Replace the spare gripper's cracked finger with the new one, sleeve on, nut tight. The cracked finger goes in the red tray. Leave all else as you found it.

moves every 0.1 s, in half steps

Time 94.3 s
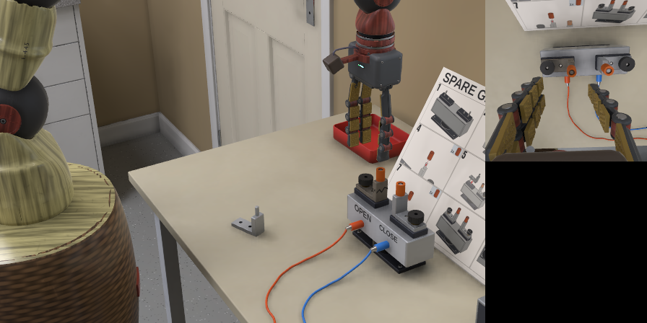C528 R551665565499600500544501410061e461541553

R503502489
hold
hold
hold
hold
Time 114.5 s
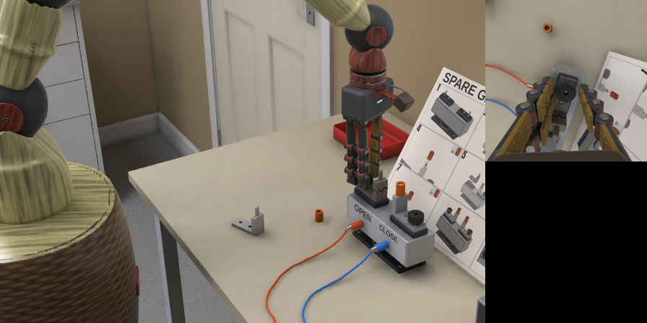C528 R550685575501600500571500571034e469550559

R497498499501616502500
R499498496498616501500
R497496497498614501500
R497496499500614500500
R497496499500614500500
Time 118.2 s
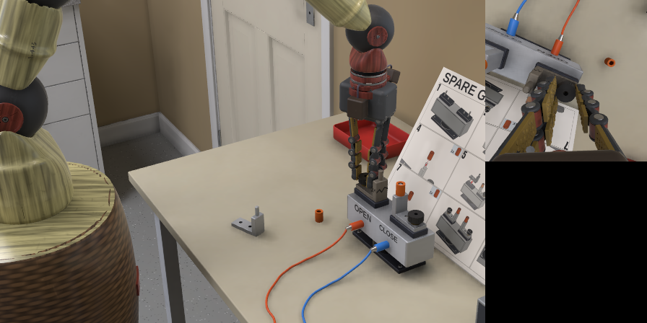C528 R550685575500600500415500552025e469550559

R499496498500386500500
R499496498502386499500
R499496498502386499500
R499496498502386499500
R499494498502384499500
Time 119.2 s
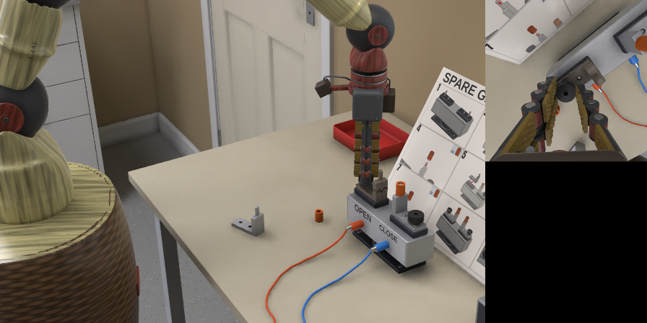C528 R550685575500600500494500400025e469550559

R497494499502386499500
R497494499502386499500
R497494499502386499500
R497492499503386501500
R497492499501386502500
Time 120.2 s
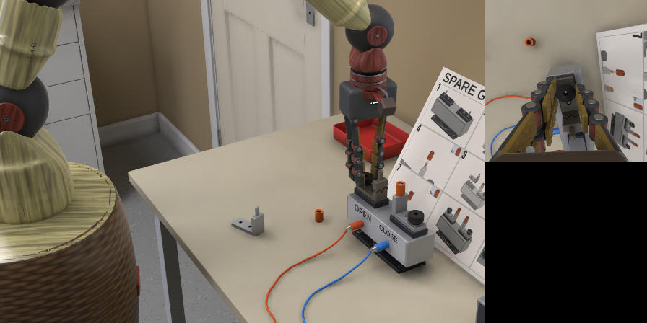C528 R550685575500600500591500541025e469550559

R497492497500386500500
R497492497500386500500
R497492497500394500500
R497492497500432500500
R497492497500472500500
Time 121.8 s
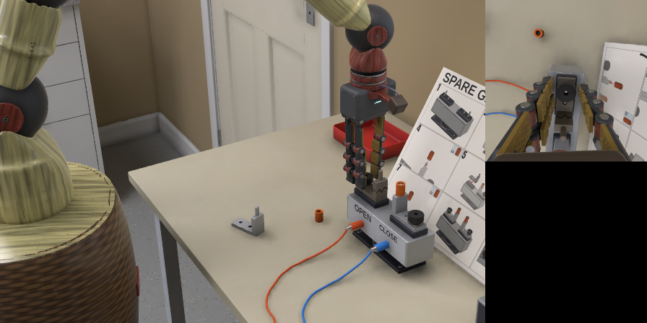C528 R550685575500600500589500545034e469550559

R497496499500614500500
R497496499500614500500
R497496499500616500500
R497496497500616500500
R499496496500616500500
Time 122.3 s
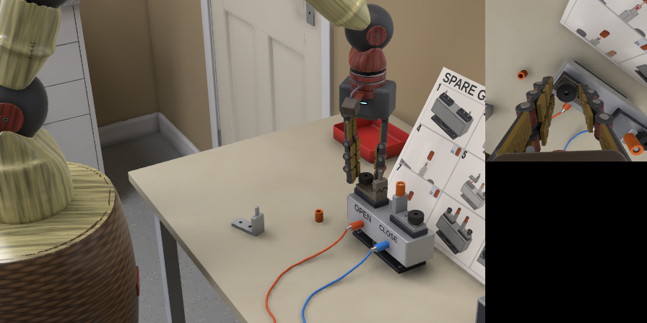C528 R550685575500600500585500447034e469550559

R499496496500614500500
R499498498500614500500
R497498499500614500500
R497496499500614500500
R497496499500616500500
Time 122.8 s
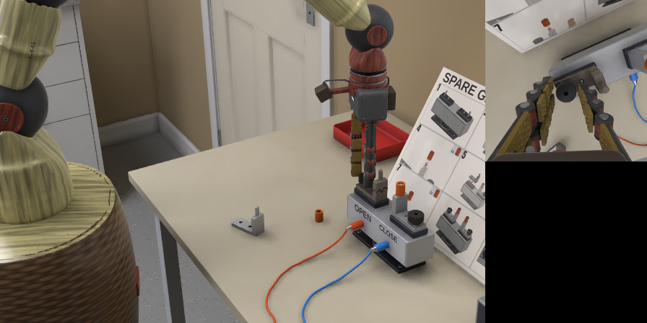C528 R550685575500600500498500400034e469550559

R497496499500616500500
R497496497500614500500
R497496497500614500500
R499496498500614500500
R499498498500614500500
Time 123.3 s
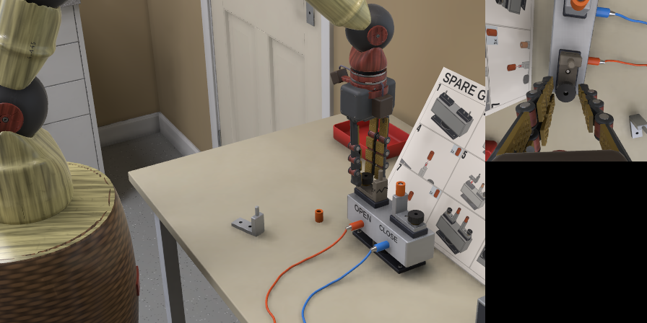C528 R550685575500600500413500450034e469550559

R497498499500616500500
R497496497500616500500
R497496499500614500500
R497496499500614500500
R497496499500614500500
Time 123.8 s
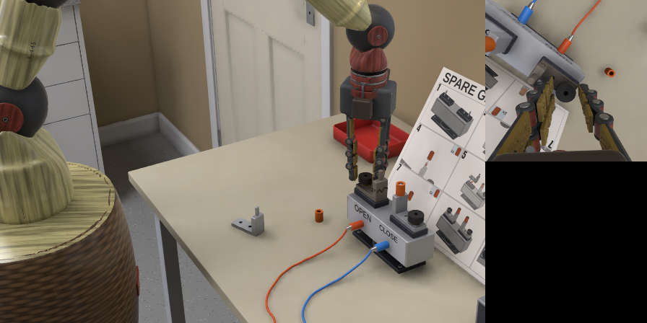C528 R550685575500600500413500549034e469550559

R499496496499608498500
R499496496499570498500
R497498499
R497496499500504500500
hold
hold
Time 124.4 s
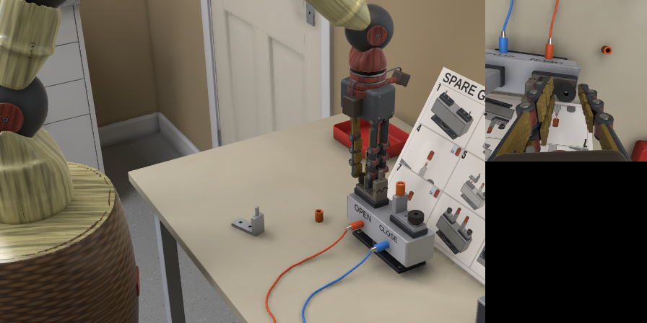C528 R550685575500600500440500580034e469550559

R499498498500498500487
Re513500502
R497496499500498500500
R497496499500496500500
R497496499500492500500
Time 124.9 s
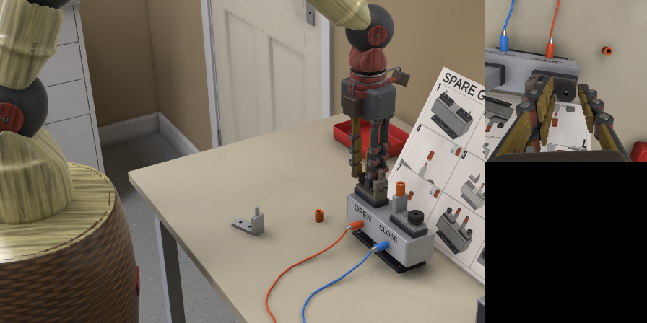C528 R550685575500600500438500579034e469550559

R497496497500482500500
R499496496502446499500
R499496498502408499500
R497496499500390500500
R497496499500386500500
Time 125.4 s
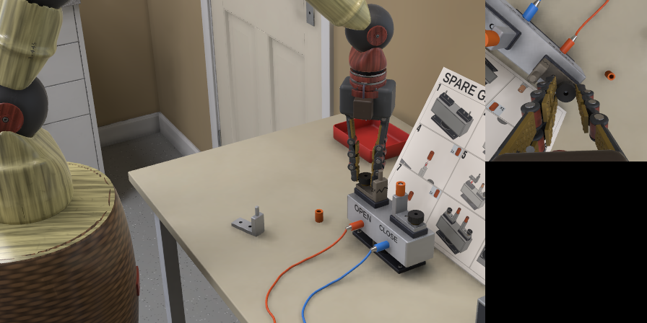C528 R550685575500600500403500524025e469550559

R497496499500386500500
R497494497502386499500
R499494498502386499494
R499494498500386500500
R499494498500386500500
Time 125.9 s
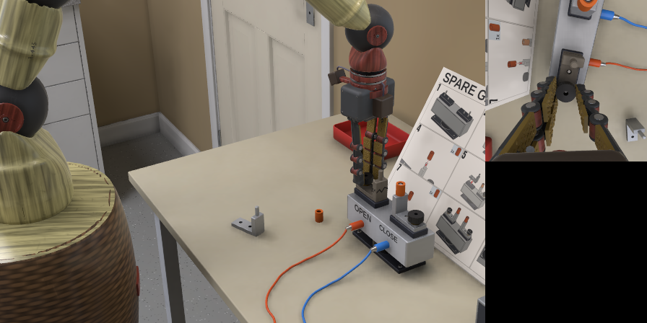C528 R550685575500600500429500429025e469550559

R499494498500386500500
R497494499500386500500
R497494499502384499500
R497494499502384499500
R497492499500386500500
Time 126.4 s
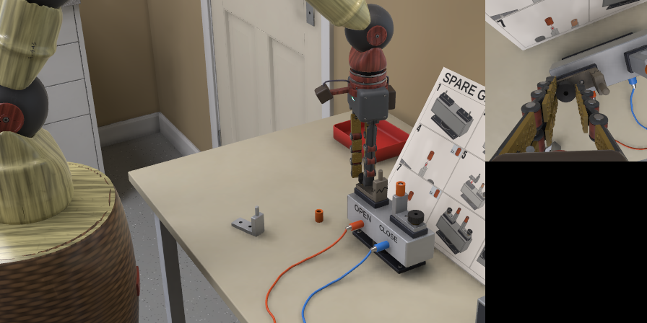C528 R550685575500600500524500403025e469550559

R497492499500386500500
R497492499501386502500
R497492499500386500500
R497492499502386499500
R497492499502386499500
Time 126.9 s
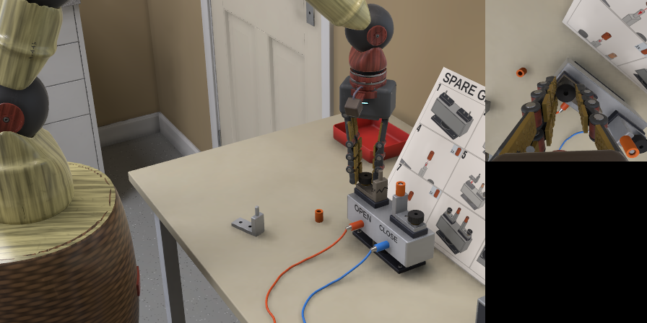C528 R550685575500600500596500470025e469550559

R497492499500386500500
R497492499500386500500
R497492499500386500500
R497490499500386500500
R497490499500386500500
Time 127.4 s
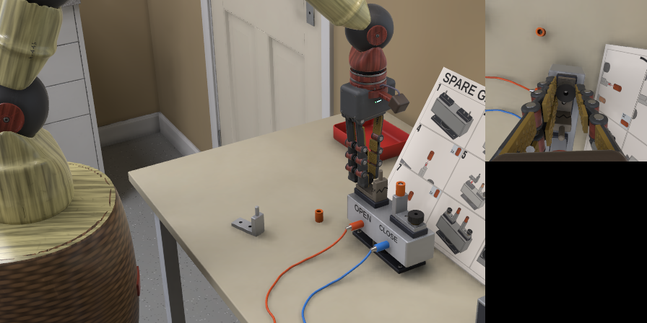C528 R550685575500600500575500566025e469550559

R497490497500386500500
R497490497500392500500
R497490497501430502500
hold
R497490497500496500500
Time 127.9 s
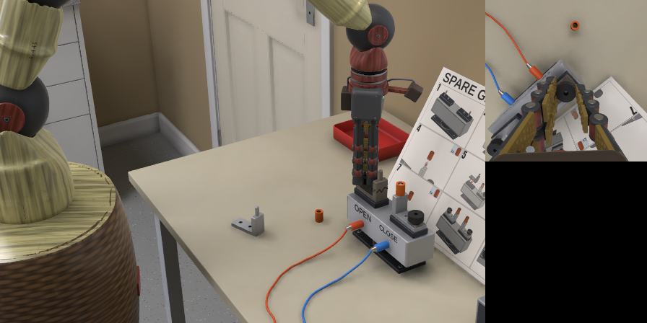C528 R550685575500600500523500597025e469550559

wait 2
R497492497500502500510
R497494497500502500509
R497494497500506500500
R497496497500516500500
R497496497500552500500
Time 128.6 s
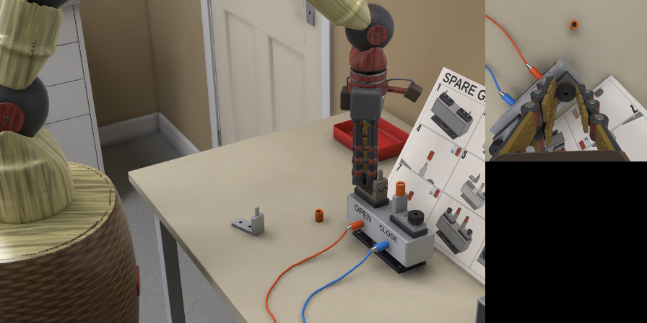C528 R550685575500600500525500597026e468550559

R497498499500592500500
R499500498500612500500
R499500498500614500500
R499498498500614500500
R497496499500616500500
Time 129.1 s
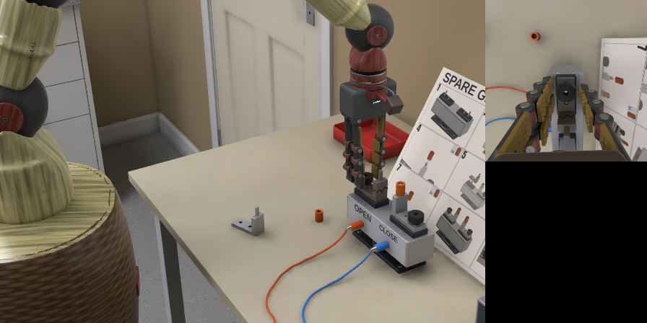C528 R550685575500600500593500536034e469550559

R497496497500616500500
R497498497500614500500
R497498499500614500500
R497496499500614500500
R499496498500616500500
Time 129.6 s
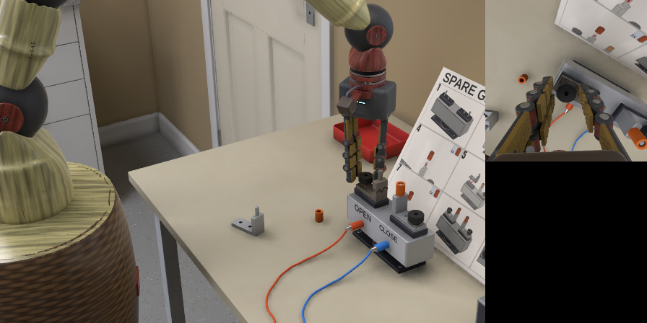C528 R550685576500600500585500447034e469550559

R499496496500616500500
R497496497500614500500
R497496499500614500500
R497496499500614500500
R497498499500616500500
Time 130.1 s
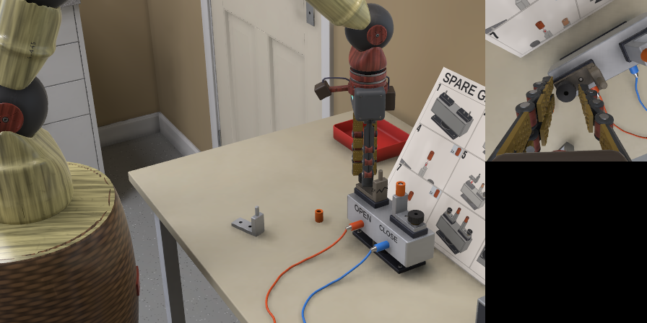C528 R550685575500600500488500401034e469550559

R499496498500616500500
R499496498500614500500
R497496497500614500500
R497498497500614500500
R497496499500614500500
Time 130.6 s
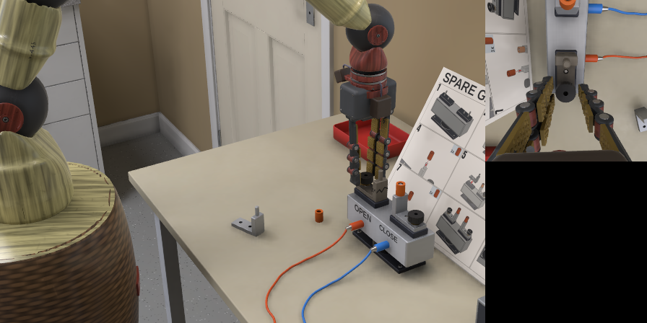C528 R550685575500600500408500460034e469550559

R497496499500616500500
R497496499500616500500
R497496497499614498500
R499496496499614498500
R497498499500608500500
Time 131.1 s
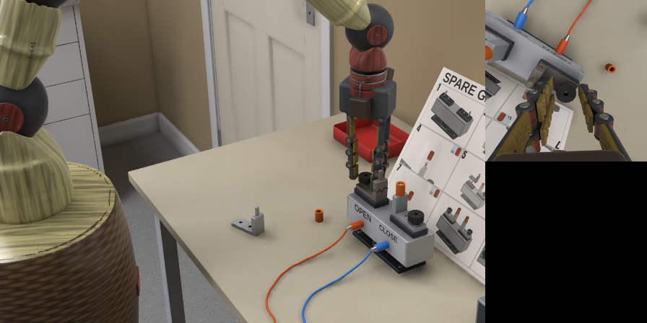C528 R550685575500600500418500558034e469550559

R499498498500570500500
hold
hold
hold
R497496499500500500481
R497496499
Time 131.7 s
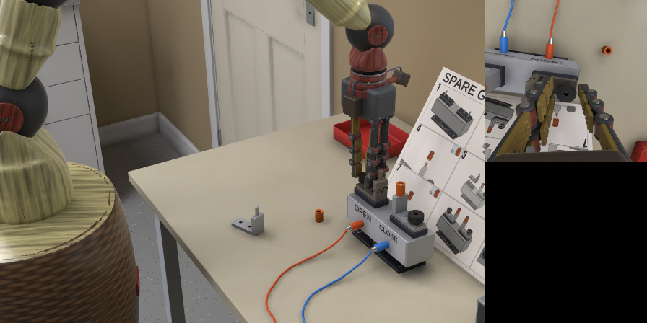C528 R550685575500600500440500580034e469550559

R497496499500498500500
R497496499500496500500
R497496499502492499500
R497496497502480499500
R499496496500446500500
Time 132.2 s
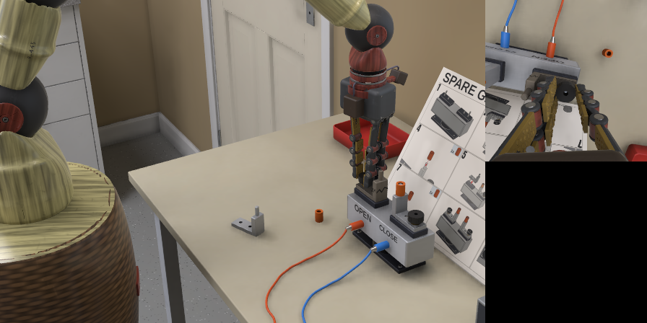C528 R550685575500600500431500573025e469550559

R499496498500410500500
R497496499500390500500
R497494499502386499500
R499494498502386499500
R499494498502386499500
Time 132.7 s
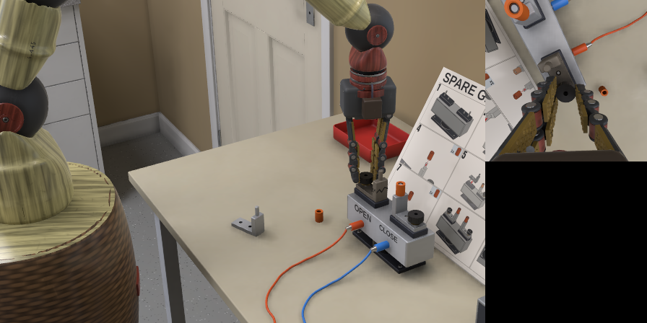C528 R550685575500600500401500483024e469550559

R497494499500384500500
R497494499500384500500
R497494499502386499500
R497494499503386501500
R497494499501386502500
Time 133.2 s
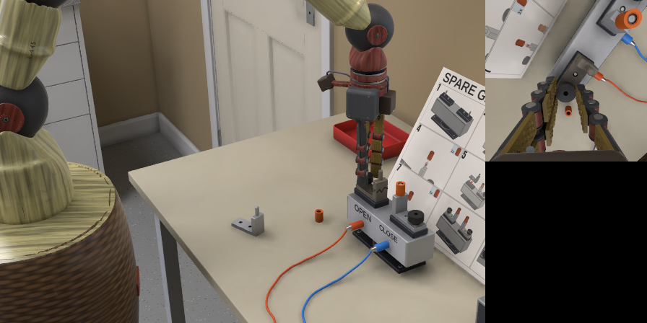C528 R550685575500600500464500407024e468550559

R497494499502386499500
R497492499502386499500
R497492499500386500500
R497492499501386502500
R497492499503386501500
